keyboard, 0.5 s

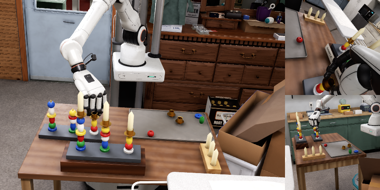R -151 744 1272, 2 100 0, 73 -1 -69, 0, tips 4 50 176, 39 77 177, 10 63 99, -14 59 89, -31 58 80. Camera 874, 4 45 89, 100 -8 0

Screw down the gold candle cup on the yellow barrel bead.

> thumb 8 -1 -1 index -5 1 -1
